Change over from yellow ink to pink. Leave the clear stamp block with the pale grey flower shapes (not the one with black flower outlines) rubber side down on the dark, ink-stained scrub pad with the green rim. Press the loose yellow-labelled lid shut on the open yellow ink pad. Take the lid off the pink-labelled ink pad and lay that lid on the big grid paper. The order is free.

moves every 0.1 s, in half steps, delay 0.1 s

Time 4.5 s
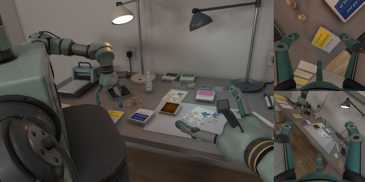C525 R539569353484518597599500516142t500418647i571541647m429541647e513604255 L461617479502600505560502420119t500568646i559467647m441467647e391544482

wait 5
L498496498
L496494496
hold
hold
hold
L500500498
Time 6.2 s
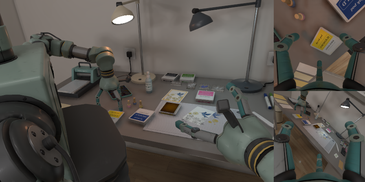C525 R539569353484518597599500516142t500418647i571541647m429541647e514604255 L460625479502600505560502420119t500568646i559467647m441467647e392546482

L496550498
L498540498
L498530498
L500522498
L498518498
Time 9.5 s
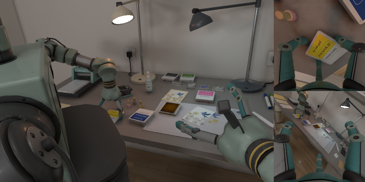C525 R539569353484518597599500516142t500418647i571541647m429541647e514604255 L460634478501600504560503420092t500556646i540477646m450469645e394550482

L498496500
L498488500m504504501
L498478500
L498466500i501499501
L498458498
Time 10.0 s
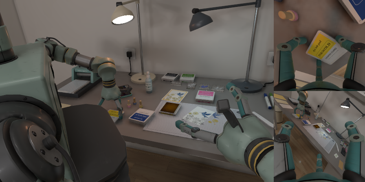C525 R539569353484518597599500516142t500418647i571541647m429541647e514604255 L460631479502600505560503420093t500557647i542476646m450469646e393549482

L498456498
L498458498
L498462498
L500470498
hold
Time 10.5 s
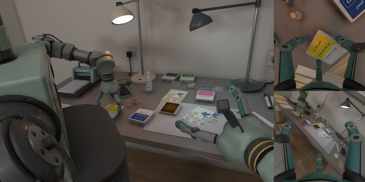C525 R538569353484518597599500516142t500418647i571541647m429541647e514604255 L460624479502600505560503420094t500557647i542475647m450469646e392546482

Lm503504501
hold
hold
L510488484i500501500m504504500
L522478472t500495500i499501500m505505500
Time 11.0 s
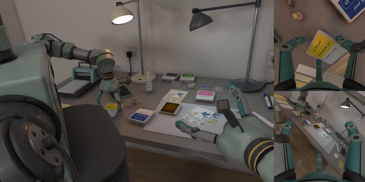C525 R538569353484518597599500516142t500418647i571541647m429541647e514604255 L460624478502600505560503420094t500557647i542475647m450469647e392546482

L544470458500502500500i498501500m506505500
L560466454502504500500m505505500
L580466453t500496500i499500500m504505500e582550513
L596468459502504500500
L610474471i501500500m503505500
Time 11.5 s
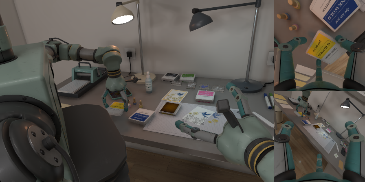C525 R539569353484518597599500516142t500418647i571541647m429541647e514604255 L473618470502600505558503419092t500557647i541476647m451469646e403554484

L618482483500504498500
L622488495
L622494505
L624498513502502500500m503504500
L622502517502502500500t500497500
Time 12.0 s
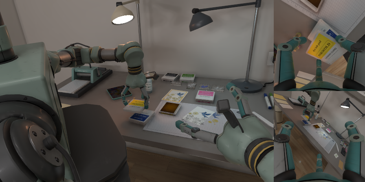C525 R539569353484518597599500516142t500418647i571541647m429541647e513604255 L499616470502600505557503418093t500557647i541476647m450469646e427561483

L616504519
L606506519
L588504519502502498500
L572504515
L546500512
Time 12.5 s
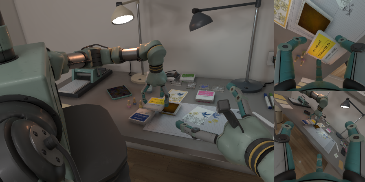C525 R539569353484518597599500516142t500418647i571541647m429541647e513604255 L518618474502600506556503417093t500557647i541476647m450469646e446563479

hold
hold
L500498498
hold
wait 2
L506502506
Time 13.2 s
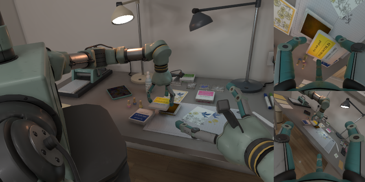C525 R539569353484518597599500516142t500418647i571541647m429541647e513604255 L521618474503600506556503417093t500557647i541476647m450469646e449563478

L514506514
L526512524
L534516530
L538520536
L540522536
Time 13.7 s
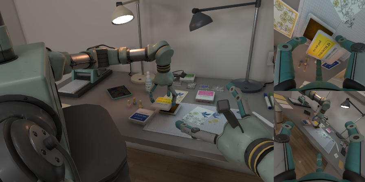C525 R539569353484518597599500516142t500418647i571541647m429541647e513604255 L525621478503600506556503417093t500557647i541476647m450469646e454563476

L538522534502502500500
L532522530
L524520522
L514520516
L508518508
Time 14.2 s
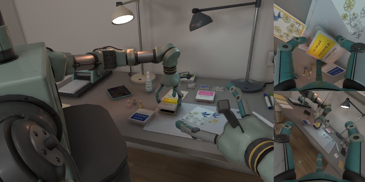C525 R539569353484518597599500516142t500418647i571541647m429541647e513604255 L533626485502600506555504417093t500557647i541476647m450469646e461564472

L502518502
L500514498
L498512498
L498510498
L498508500
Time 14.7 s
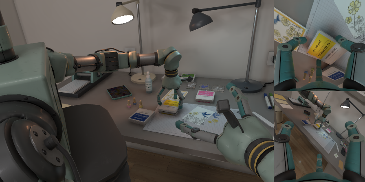C525 R539569353484518597599500516142t500418647i571541647m429541647e513604255 L533630485503600507555504417093t500557647i541476647m450469646e462566471

hold
hold
L498498498
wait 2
Lt500498500m502502500
Lt500501500m500501500
Lt500502500i501499500m499499500
Lt500503500i503498500m497499500
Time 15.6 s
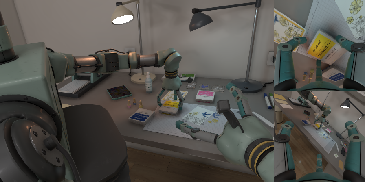C525 R539569353484518597599500516142t500418647i571541647m429541647e513604255 L533630485503600506555504417095t500558647i542476647m449468646e462567471

Lt500504500i504498500m496498500
Lt500507500i511494500m493497500
Lt500508500i515491500m492497500
Lm496499500
Lt500502500m499501500
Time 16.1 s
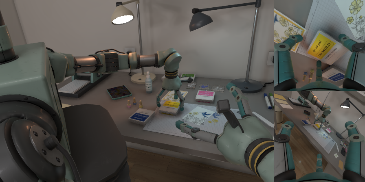C525 R539569353484518597599500516142t500418647i571541647m429541647e513604255 L533630485503600507555504417117t500567647i556468647m441465646e462567471

hold
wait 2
L498494500
L498486498
L496478496
L494470492498500502500
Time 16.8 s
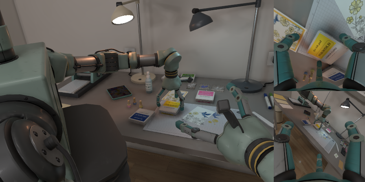C525 R539569353484518597599500516142t500418647i571541647m429541647e513604255 L533629485503600507555504417118t500567647i558466647m442466646e461566471

L490466486496500502500
L484462480492502504500
L482462476490502504500
L482466476490502504500
L484476480
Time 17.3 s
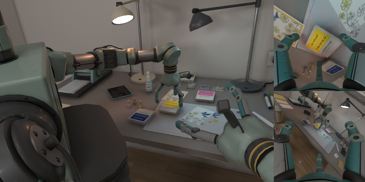C525 R539569353484518597599500516142t500418647i571541647m429541647e513604255 L530622481500600501554501416118t500567647i558466647m442466646e460562473

L490484486
hold
L498494496498500500500
hold
hold
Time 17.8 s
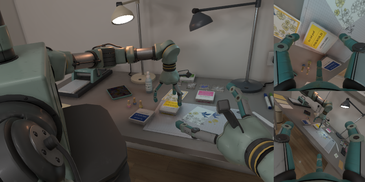C525 R539569353484518597599500516142t500418647i571541647m429541647e513604255 L530621480500600500554500416118t500567647i558466647m442466646e459562474

hold
L498500500t500489500i494504500m508505501
Lt500485500i491506500m511507501
L498504498t500488500i491506500m511506500
L498504498i491505500m509506500
L498506498i490505500m510506500
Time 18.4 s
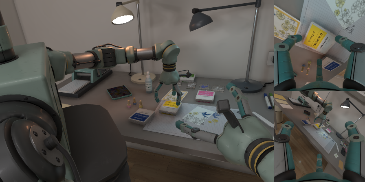C525 R539569353484518597599500516142t500418647i571541647m429541647e513604255 L530622480500600500554500416093t500553647i549472647m453473647e459562474

L498506498t500498500i490505500m510506500
L498506498t500495500i490506500m510505500
L498506498t500492500i496503500m504502500
L498506498t500489500i496503500m504502500
L498506498t500498500i495503499m505503499
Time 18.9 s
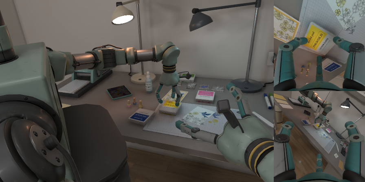C525 R539569353484518597599500516142t500418647i571541647m429541647e513604255 L530623480500600500554500416073t500547647i538478647m464479647e459563473

L498506498t500491498i484509496m515509496
L500506498t500498499i497501499m502501499
L500506498t500489498i491505498m508505498
L498506498t500500501i506496502m492496502
L498506498
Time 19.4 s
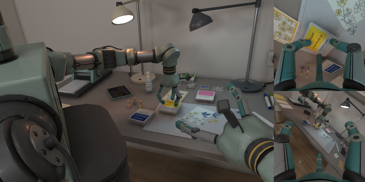C525 R539569353484518597599500516142t500418647i571541647m429541647e513604255 L530625480500600500554500416051t500536645i528484645m473484645e459564473

L498506498
L498506498
L498506498m499499500
L498508500i501500500
L498510500
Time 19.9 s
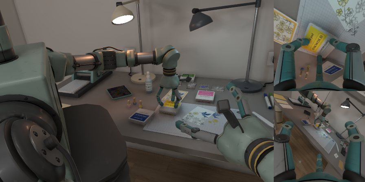C525 R539569353484518597599500516142t500418647i571541647m429541647e513604255 L530627480500600500554500416063t500540647i534480647m465480647e459565473

L498512500
L498514498
L498514498
L498518498
L498522498
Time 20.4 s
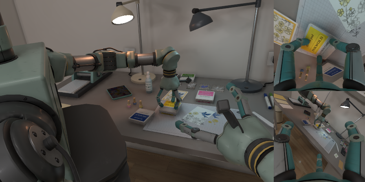C525 R538569353484518597599500516142t500418647i571541647m429541647e513604255 L530629480500600500554500416064t500539647i534480646m465480646e460566472

R500498502 L498524498t500501500i501500500
hold
hold
hold
L496510500t500502501m501501502
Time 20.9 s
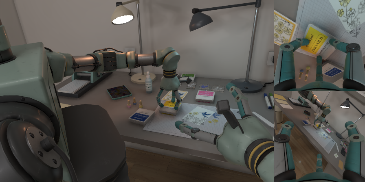C525 R538569353484518597599500516142t500418647i571541647m429541647e514604255 L530629480500600500554500416064t500539646i534479646m465479646e460566472

L494498500i501501502
L494480500m501502502
L494464500
L494452500
L494450500t500499499i500500499m500500499
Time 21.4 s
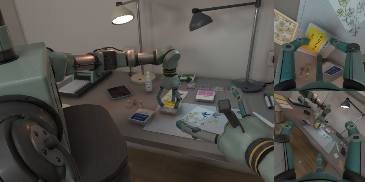C525 R539569353484518597599500516142t500418647i571541647m429541647e514604255 L530625480500600500554500416064t500541647i535480648m466481648e459563473

L496464498m500499499
Lt500499500
hold
hold
hold
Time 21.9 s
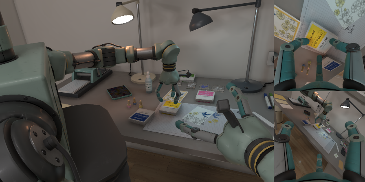C525 R539569353484518597599500516142t500418647i571541647m429541647e513604255 L529621480500600500554500416064t500540647i535480647m466480647e459561474

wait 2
R498496498 L498496500
Re508504504 Le506506498
Re512510506 Le506510498
Re518514508 Le506514500
Re522518508 Le506514502
Re526520508 Le506516502
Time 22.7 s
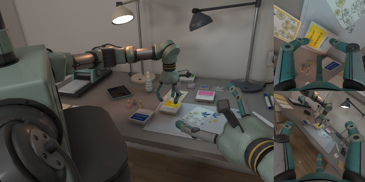C525 R539569353484518597599500516142t500418647i571541647m429541647e515606256 L529621480500600500554500416064t500540647i535480647m466480647e459563474

Re530522510 L498494498e506518502
Re532522512 Le506522502
Re534524512 Le508522502
Re536524514 Le508524500
Re536524514 Le508524500
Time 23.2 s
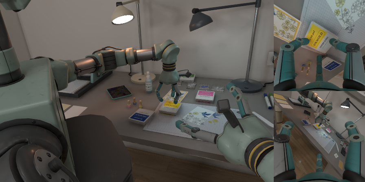C525 R539569353484518597599500516142t500418647i571541647m429541647e521611257 L529621480500600500554500416064t500540647i535480647m466480647e459567475

Re536524514 Le508524500
Re534522514 Le508522500
Re532520514 Le508522498
Re530518514 L498498498e510520498
Re526516514 Le510518496
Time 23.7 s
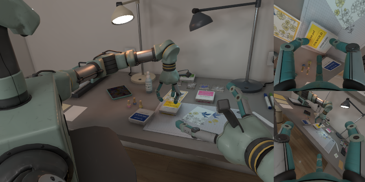C525 R539569353484518597599500516142t500418647i571541647m429541647e528615260 L529621480500600500554500416064t500540647i535480647m466480647e459571476

Re522514512 Le508516496
Re518512510 Le508514496
R498500500 L498498498
Re508508506 Le508508496
hold
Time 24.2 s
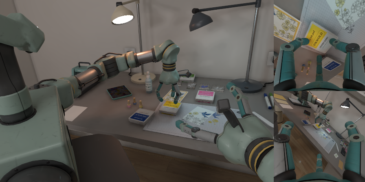C525 R539569353484518597599500516142t500418647i571541647m429541647e531617261 L530621480500600500554500416064t500540647i535480647m466480647e460574476

hold
R498498498
hold
hold
L504490500512502492500t500505500i503497500m496498500
L512480502526502486500t500513500i511493500m488493500
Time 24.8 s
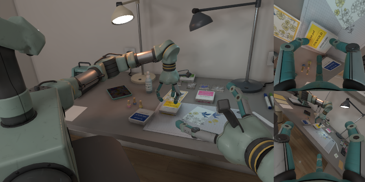C525 R539569353484518597599500516142t500418647i571541647m429541647e532617261 L530621480501600501554500416065t500540647i535480647m465480647e460574476

L528472508540504478500t500521500i518489500m482489500e494492504
Re502502502 L546468514550504472500t500523500i521488500m479488500e498480500
L566468523558504466500t500517500e512468494
L586472533562506464500t500509499e526464486
L602478543560506464500e540468478
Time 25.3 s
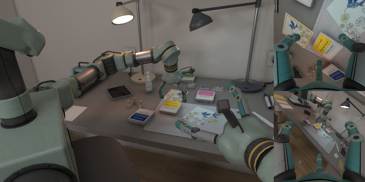C525 R539569353484518597599500516142t500418647i571541647m429541647e532617262 L542615486522590537554521418119t500568647i558466647m442467647e459570476

L614486549556506468500e558474466
L622494555552504470500e576482453
L626500559546504474500e588492441
L618504557540504478500e590498435
L606504553534504482500e585512433
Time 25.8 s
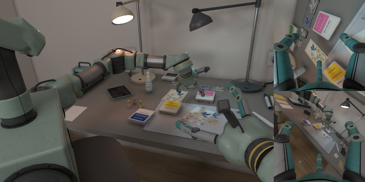C525 R539569353484518597599500516142t500418647i571541647m429541647e532617262 L567615498538569562557536426120t500568646i559466647m442466647e473565467

L590502545528502484500e577518433
L572504537522502486500e570526439
L546502524516502490500e550520456
hold
L506500504
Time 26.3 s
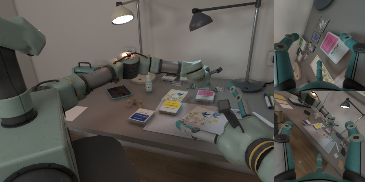C525 R539569353484518597599500516142t500418647i571541647m429541647e532617261 L579615504543557570559541430120t500568646i559466647m442466647e484568457

hold
hold
hold
hold
L500506506
L502516510500498500500
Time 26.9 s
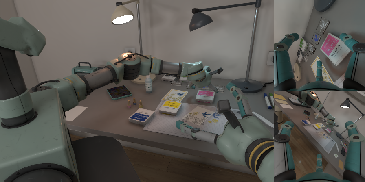C525 R539569353484518597599500516142t500418647i571541647m429541647e532617261 L580616504543557570559541430120t500568646i559466647m442466647e485568457

L506530516
L506536516
L504538514
L502534510498500500500
L500532504
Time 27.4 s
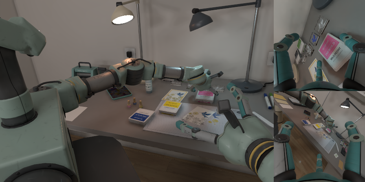C525 R539569353484518597599500516142t500418647i571541647m429541647e532617261 L581622507542557570559541431120t500568646i559466647m442466647e488574454

L498526500
L496524498
L496516498
L496510498
hold
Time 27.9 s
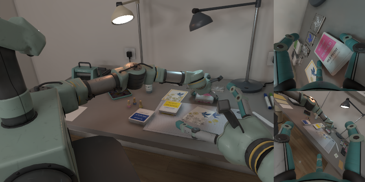C525 R539569353484518597599500516142t500418647i571541647m429541647e532617261 L581627507542558570559541430120t500568646i559466647m442466647e488577452

L496500498
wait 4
L494496498
hold
hold
hold
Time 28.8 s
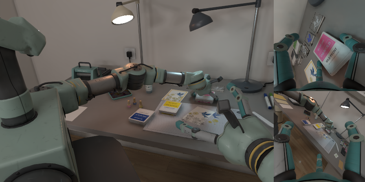C525 R539569353484518597599500516142t500418647i571541647m429541647e532617261 L581628507542558570559541430120t500568646i559466647m442466647e488577453

Lt500493500i497502500m503502500
Lt500485500i490506500m510506500
Li490506500
Lt500500501i490506500m510506500
Lt500508500i490506500m499500500
Lt500505500i499500500m500501500
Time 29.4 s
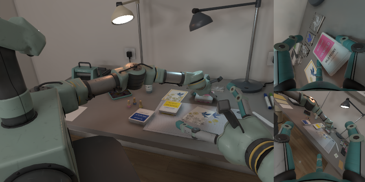C525 R539569353484518597599500516142t500418647i571541647m429541647e532617261 L581628507542558570559541430100t500562647i546473647m449470647e488577453

Lt500494500i493504500m506504500
Lt500482500i484509498m521512498
Lt500478499i477513495m526515496
Lt500481499i482511496m524517497
Lt500478498i487508496m522523495
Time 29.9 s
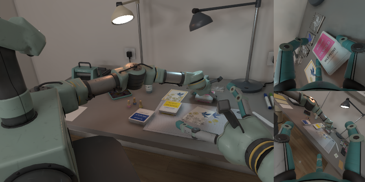C525 R539569353484518597599500516142t500418647i571541647m429541647e532617261 L581628507542558570559541430078t500558647i526485643m458467646e488577453

Lt500478498i494504499m518525496
Lm516526496
Lt500479498i499500500m516527495
Lm516528495
hold
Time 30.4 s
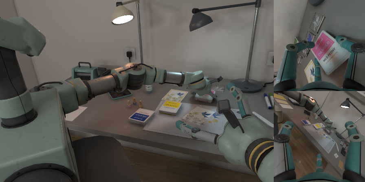C525 R539569353484518597599500516142t500418647i571541647m429541647e532617261 L581628507542558570559541430073t500557646i520488642m458467646e488577453

Lm516529495
L496492498
L496486498m515529495
L494476498
L492466494
L490456490
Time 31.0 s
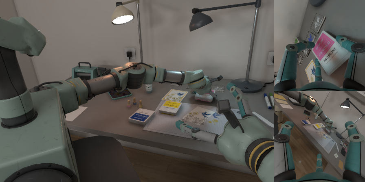C525 R539569353484518597599500516142t500418647i571541647m429541647e532617261 L581624507542558570559541430074t500557646i520488642m456468646e488576454

L488448486
L488446484t501479498m516529495
L488450484
L490462488
hold
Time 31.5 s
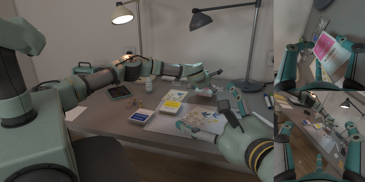C525 R539569353484518597599500516142t500418647i571541647m429541647e532617261 L579616504543558570559541430075t500558646i520488642m454470646e485569457

hold
hold
L496496498
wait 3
R500500504498504514500t500505500i496498500m504498500 L496490486498504496500
R504502508496506530500 L494482474494508492500
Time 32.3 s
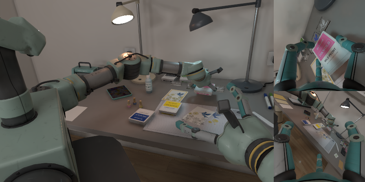C525 R539569353484518597599502516142t500419647i570540647m430540647e532617262 L579615504543558569559540430075t500558646i520488642m454470646e484567457

R508504516494510550500i496498500m504498500 L492474458490512488500
R512506520492512564500t500505501i493496502m507496502 L490468448486516486500
R514510522491516578500t500501500i499500500m501500500 L490462438482520482500
R518510524491518586500t500505501i493496502m507496502e500522534 L487460430480522480500
R518512526491518590500t500498499i502501499m498501499e498524538 L487458426478524480500
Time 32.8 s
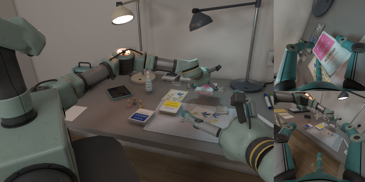C525 R541571357485516598589544506132t500426647i563537648m437537648e532620265 L578609493556559558554527421075t500558646i520488642m454470646e475563465

R518512526491518592500e498524542 L487458424476524480500
R518514526491516594500e496524540 L487460422476526480500
R518514526491516594500e496524540 L487462422476526478500
R518516526491516594500e496522540 L487462422476526478500
R518516526491516594500e494522540 L487464422474526480500
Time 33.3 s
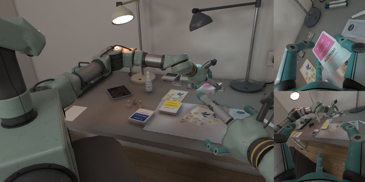C525 R546574362486513598544589494135t500424646i565538647m435538647e531625273 L577602478573557538542507409075t500558646i520488642m454470646e465562472

R520516526491516594500e492522540 L487466422474526480500
R520516526491514596500e492522542 L487466420474526482500
R518518528491514594500e490522544 L487468420474526482500
R518520526491514596500e490524544 L487468420474526482500
R518520526493514594500 L489470420474528482500
